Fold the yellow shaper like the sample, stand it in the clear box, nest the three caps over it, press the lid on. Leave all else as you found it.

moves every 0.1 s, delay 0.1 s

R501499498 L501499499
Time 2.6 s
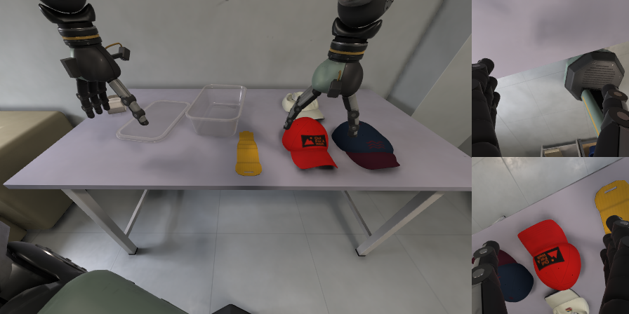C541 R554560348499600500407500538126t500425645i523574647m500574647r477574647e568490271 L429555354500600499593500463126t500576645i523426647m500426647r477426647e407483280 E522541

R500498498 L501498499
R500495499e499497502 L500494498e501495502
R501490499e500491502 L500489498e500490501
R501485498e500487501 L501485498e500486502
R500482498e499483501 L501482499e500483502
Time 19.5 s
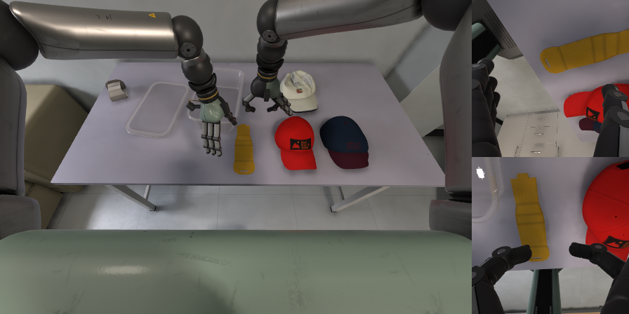C560 R525625372500600500600500500042t500469629i523603629m500529631r477603629e572520321 L492630345524595479545508589126t500576645i523426647m500426647r477426647e414534321 E500560

L512547509
L510545507
L507541504501499499500
L504536502
L500530500
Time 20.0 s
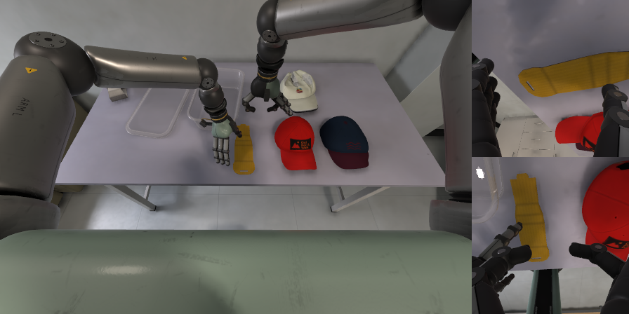C560 R525625371500600500600500500042t500469629i523603629m500529631r477603629e572520320 L497655349525595480544508589126t500576645i523426647m500426647r477426647e424550325 E500560

L500524499
L500517499
L501509497
L501502493
L504501486
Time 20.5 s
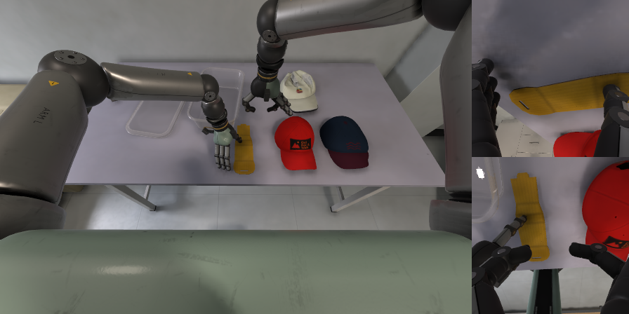C560 R525625372500600500600500500042t500469629i523603629m500529631r477603629e572520320 L498664349525595481544506590126t500578644i523426647m500426647r477426647e426557325 E500560

R499502499 L506501481t500497501e503500502
R496513498 L507501477
R492525498 L508501474t500495502
R490531498 L508501473
R489532498 L508500472t500494503
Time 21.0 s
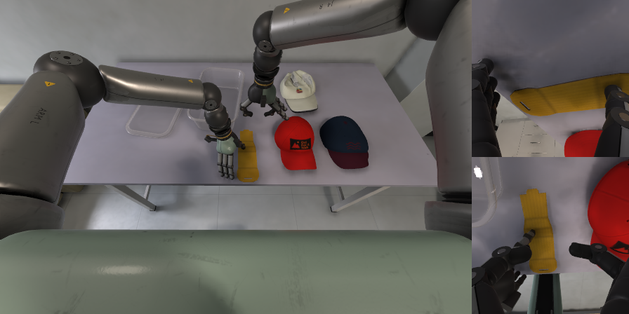C560 R523633371500600500600500500042t500469629i523603629m500529631r477603629e570524322 L502664339526595482544506590126t500579643i523426647m500426647r477426647e424557325 E500560

R491531498501501500500e492529508 L508501472
R492529498e495531507 L508501474t500493503
R495529497e494525505 L506501479
R497527498 L504501487t500492503
R498526498 Lt500492503
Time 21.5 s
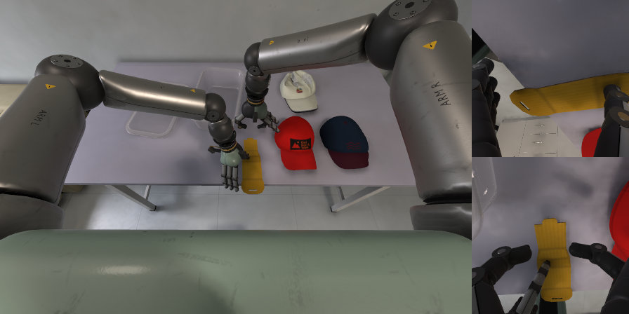C560 R518650370500600500600500499042t500469629i523603629m500529631r477603629e566537326 L506664327526595482543505590126t500577644i523426647m500426647r477426647e424559324 E500560

R499523497 L500501497
R500514498 Lt500493503
Lt500493503
hold
Lt500493503
R501500499
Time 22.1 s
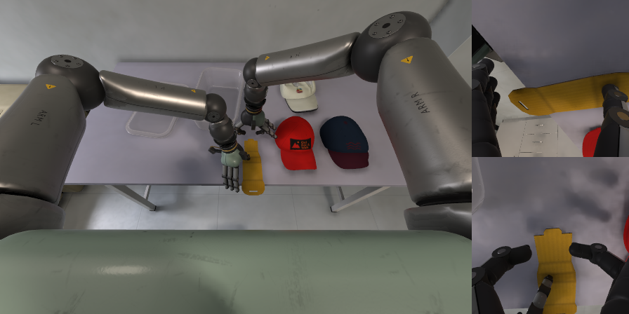C560 R518658370500600501600500499042t500469629i523603629m500529631r477603629e564544326 L506664327526595482543505590126t500576645i523426647m500426647r477426647e424559324 E500560

R501508500e499512501
R502516501e500522502 L500502498
R502520501
R501518501500499500500
R500514500
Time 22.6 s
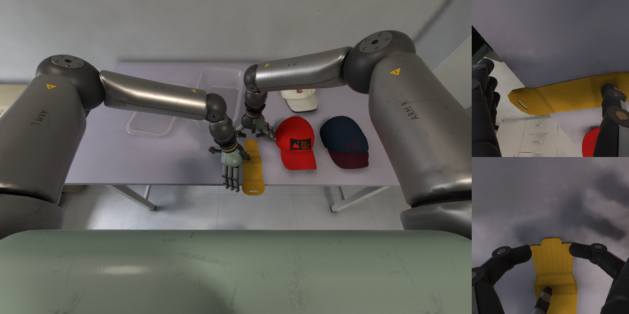C560 R519665371500600500600500499042t500469629i523603629m500529631r477603629e564550327 L506664328526595482543505590126t500575645i523426647m500426647r477426647e424559325 E500560

R500510498
R500506497 Lt500495502
R500503496
hold
hold
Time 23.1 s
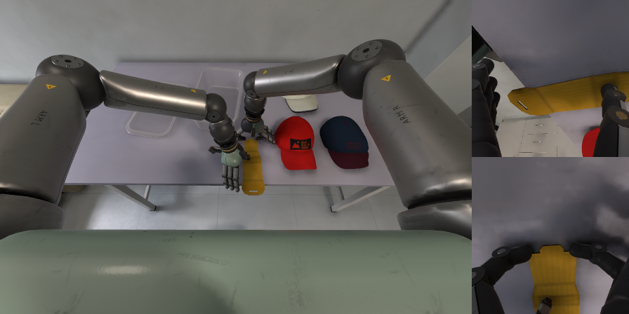C560 R519669370500600501600500500041t500470629i523603629m500529630r477603629e563553327 L506664328526595482543505590126t500575645i523426647m500426647r477426647e424559325 E500560

Rt500502500m500499500
Rt500506500m500495500 Lt500496501
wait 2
Rm500495500
Rt500502500
Rt500502500m500496500 Lt500496502
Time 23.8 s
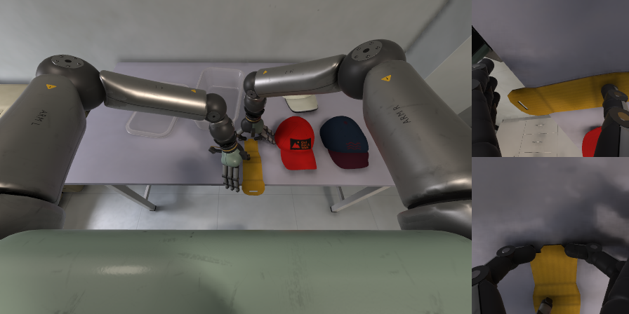C560 R518669370500600500600500499031t500474629i523603629m500523630r477603629e563553327 L506664328526595482544505590126t500575645i523426647m500426647r477426647e424559325 E500560

Rt500503500m500496500
Rt500504500m500501500
Rt500504500
Rt500504500
Rt500504500
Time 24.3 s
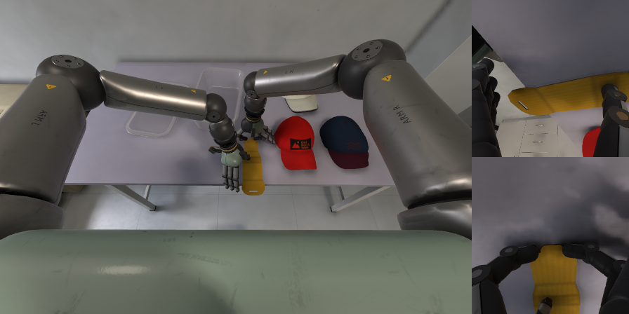C560 R519669370500600500600500499025t500479629i523603629m500522630r477603629e563553327 L506664327526595482544505590126t500575645i523426647m500426647r477426647e424559325 E500560

hold
Rt500503500 Lt500497501
Rt500503500
Rt500503500
Rt500503500
hold
Rt500503500
Rt500498500
Rt500500499i500498502m500496499r500498502
Ri500494505m500494498r500494505
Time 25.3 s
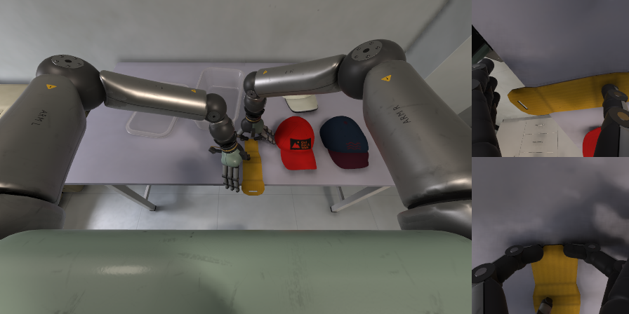C560 R519669370500600500600500499022t500483629i523603629m500522630r477603629e563553327 L506664327526595482544505590126t500576645i523426647m500426647r477426647e424559325 E500560

Rt500501499
Rt500502499i500494505r500494505
Ri500494505r500494505
R500500499500500501500i500494505r500494505
Ri500494505r500494505
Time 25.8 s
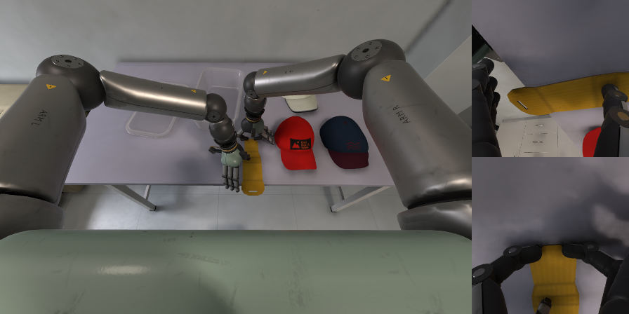C560 R519669370501600500600499499021t500481629i523599633m500521630r477599632e563553327 L506664327526595482544505590126t500575645i523426647m500426647r477426647e424559325 E500560

R499500499i500493505r500493505
R500498499500501501500
R500496499
R500494499i500494504r500493505
R500492499i500494504m500497499r500493504 Lt500497502
